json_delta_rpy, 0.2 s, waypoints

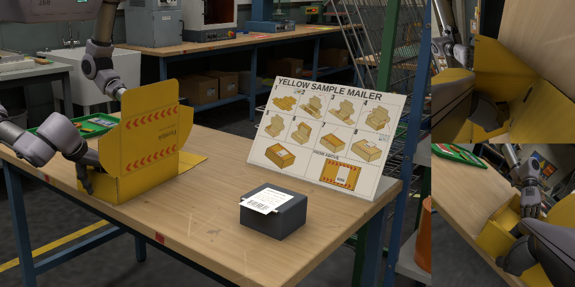R 318 -123 823, 0 0 -100, -15 99 0, 4, tips 15 37 124, 21 56 125, 5 55 125, -11 55 122, -29 53 109. L 344 99 819, 68 12 -72, -15 99 3, 0, tips 16 -42 122, 21 -55 124, 5 -52 124, -11 -51 122, -29 -52 109. Base. Camera 1269 -757 1342, -60 73 -33, 77 64 0

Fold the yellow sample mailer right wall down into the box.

{"right": {"position": {"x": -0.7, "y": 0.3, "z": 0.2}, "rotation": {"roll": 0.0, "pitch": 0.1, "yaw": -0.1}, "grip": 0.00, "thumb": {"thumb_x": 4.2, "thumb_y": 30.5, "thumb_z": -15.0}, "index": {"index_x": -1.0, "index_y": -17.0, "index_z": -7.6}, "middle": {"middle_x": 0.0, "middle_y": -8.9, "middle_z": -3.9}, "ring": {"ring_x": -0.1, "ring_y": -4.2, "ring_z": -1.6}, "little": {"little_x": 0.0, "little_y": -3.1, "little_z": -0.7}}, "left": {"position": {"x": -1.7, "y": 0.6, "z": -0.9}, "rotation": {"roll": 0.5, "pitch": -0.2, "yaw": -0.4}, "thumb": {"thumb_x": 2.0, "thumb_y": -18.0, "thumb_z": -7.5}, "index": {"index_x": -1.0, "index_y": 10.0, "index_z": -3.5}, "middle": {"middle_x": 0.0, "middle_y": 4.5, "middle_z": -2.0}, "ring": {"ring_x": -0.2, "ring_y": -0.6, "ring_z": -0.1}, "little": {"little_x": -0.2, "little_y": 0.1, "little_z": 0.0}}, "base": {"forward": 0.0, "left": -0.1, "turn_left": 0.0}}
